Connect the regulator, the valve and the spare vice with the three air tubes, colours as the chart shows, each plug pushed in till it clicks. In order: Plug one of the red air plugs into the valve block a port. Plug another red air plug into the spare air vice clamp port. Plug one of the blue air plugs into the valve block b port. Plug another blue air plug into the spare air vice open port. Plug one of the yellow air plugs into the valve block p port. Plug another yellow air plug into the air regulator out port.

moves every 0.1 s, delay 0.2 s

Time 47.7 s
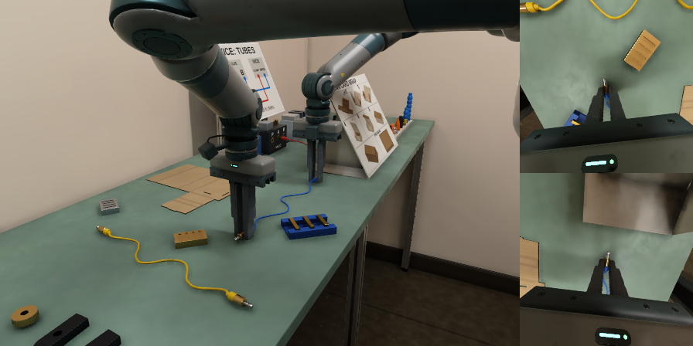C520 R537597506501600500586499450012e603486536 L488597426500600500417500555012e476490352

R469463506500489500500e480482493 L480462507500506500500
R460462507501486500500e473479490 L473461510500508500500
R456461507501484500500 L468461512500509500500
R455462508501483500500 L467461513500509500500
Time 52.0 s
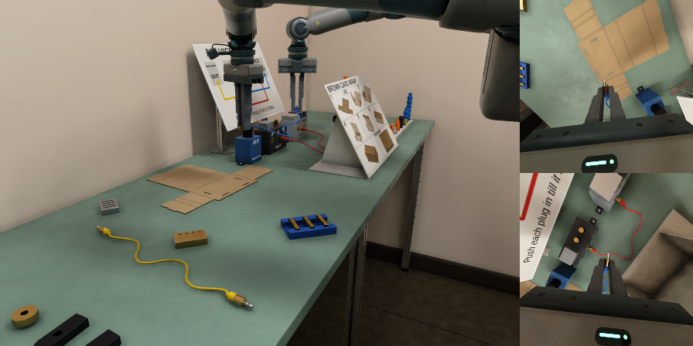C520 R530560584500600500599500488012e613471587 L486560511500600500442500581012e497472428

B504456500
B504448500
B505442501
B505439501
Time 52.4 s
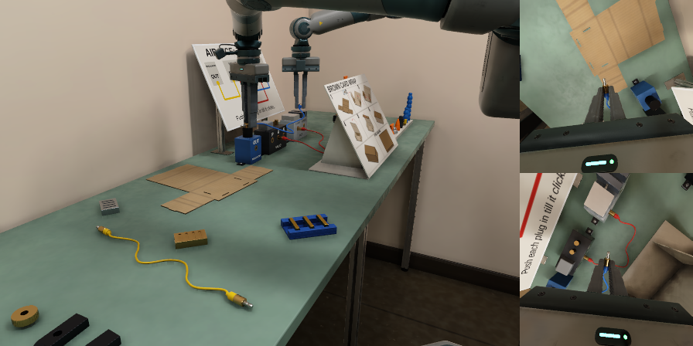C520 R535560596500600500599500488012e619471600 L492560523500600500442500581012e503473441

B505437500
B505436500
B505437501
B505440500
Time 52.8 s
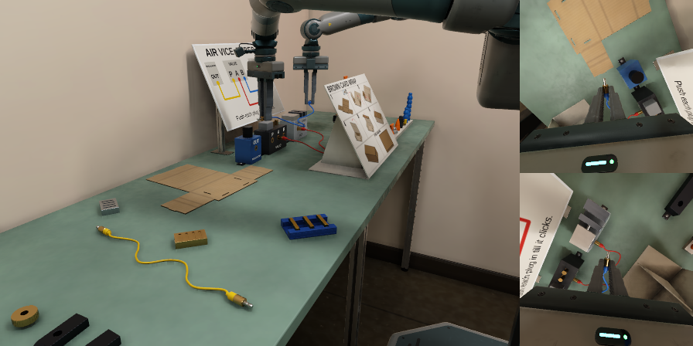C520 R547560620500600500599500489012e630471623 L503560546500600500442500581012e514472464

B504445500
B504453500
B503461500
B502471500
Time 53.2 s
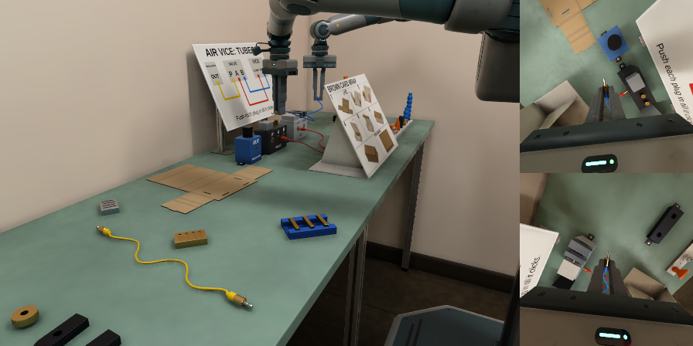C520 R558560643500600500599500489012e641471646 L515560570500600500442500581012e526472487

B501481501
B501491500
hold
hold
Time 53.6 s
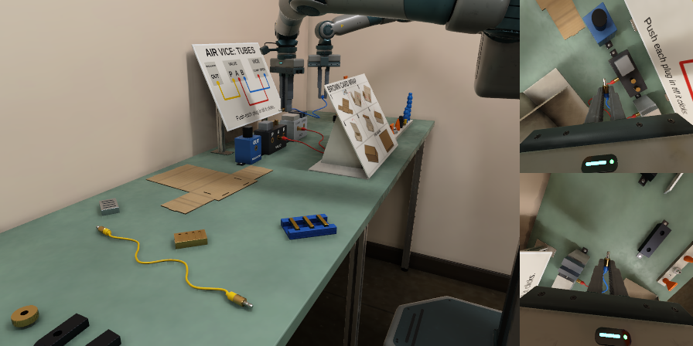C520 R564560655500600500599500489012e647471658 L521560582500600500442500581012e531472498

hold
hold
hold
R502505497500491500500 L506504505500508500500
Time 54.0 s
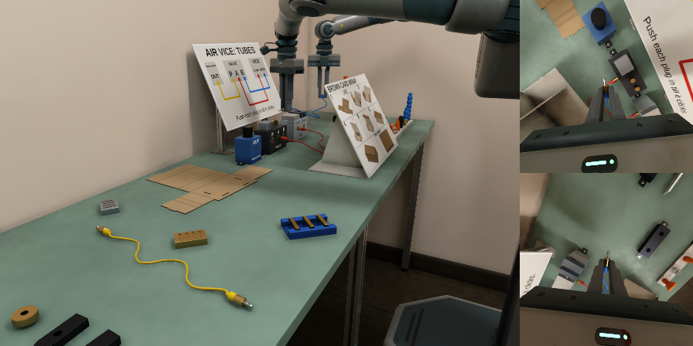C520 R564560655500600500599500489012e647471658 L520560581500600500442500581012e532472499

R501510493500482500500 L510509509500516500500
R502515491500475500500 L515515514500524500500
R502515491500472500500 L517516517501527500500
R503516492500472500500 L520517519501529500500
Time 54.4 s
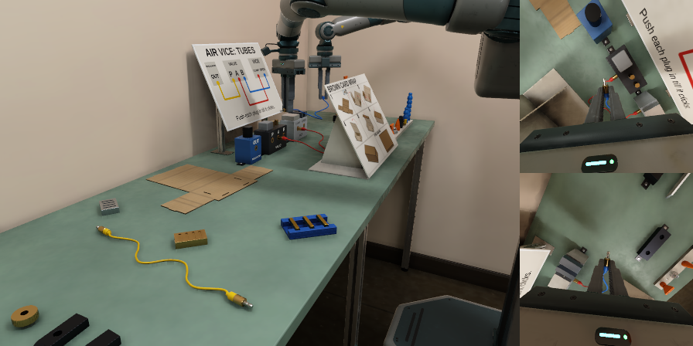C520 R564562655500600500600500498012e647472659 L522561584500600500449500586012e532474501

R503516492500472500500 L520517519501529500500e510514524
R503516492500472501500 L520517519500529501500e512514526
R503516491500472501500 L519517519500529501500
R502516491500472500500e494510498 L519517519500529500500
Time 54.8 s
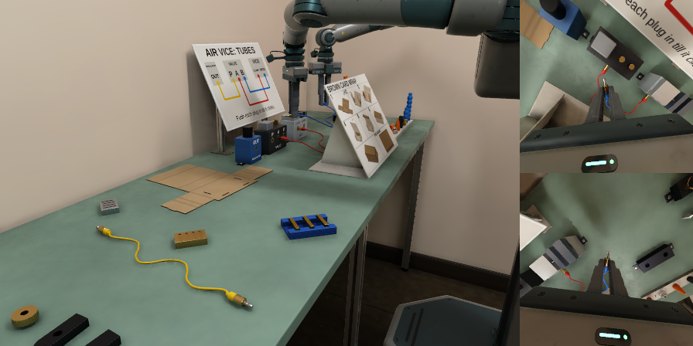C520 R565568652500600500595500532012e647476659 L528568590500600500481500598012e535479507

R502516491500472500500e494510498 L519516519501529500500
R502516491501472500500e494510498 L519517519501529500500
R503517491500473500500e494511498 L519517518501529500500
R502514492500475500500 L516514516500524500500
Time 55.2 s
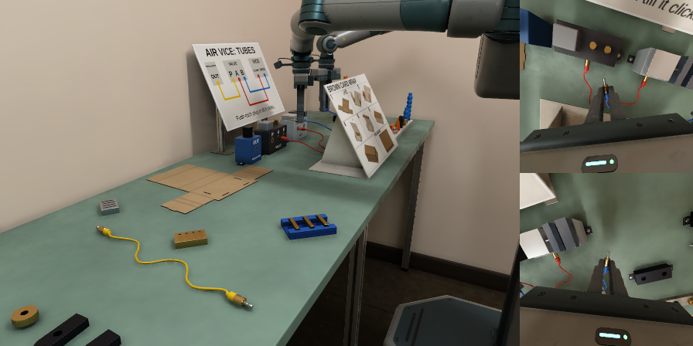C520 R565574650500600500578500563012e646479659 L535574598500600499517501599012e539484515

R502512494500479500500 L513511511500519501500
R501506495500487500500 L507505506501511501500
hold
hold
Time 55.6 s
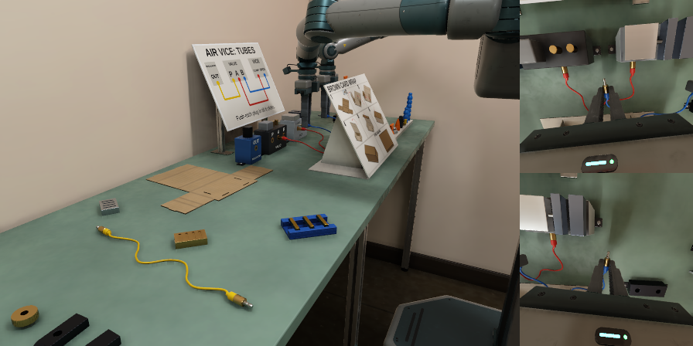C520 R566580647500600500555500584012e646482659 L541580604500600500546500589012e543489522

L501499498500500499500
R501499499
hold
hold
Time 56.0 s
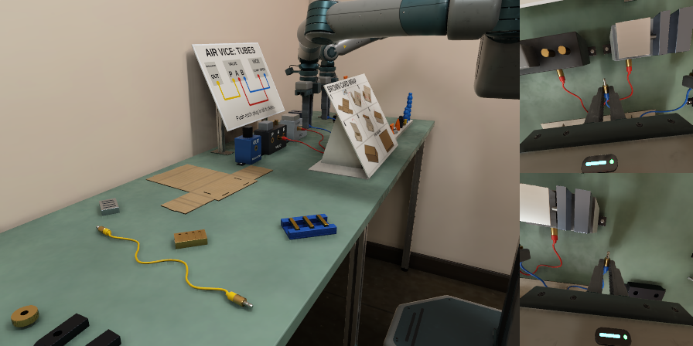C520 R566580647500600500551500586012e645483659 L542580605500600500550500587012e543490522

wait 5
L501498499
hold
hold
R494499492501499501500 L495499493
R488500485 L489500487
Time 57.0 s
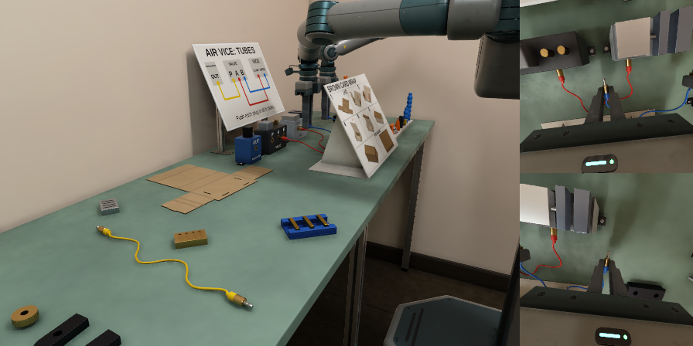C520 R566581647500600499551500586012e646483659 L542580605500600500550500587012e543490522

R481500477 L482501481
R478500474 L479501477500500500500
R476501472 L477502476
R477503473 L478504477e491502486
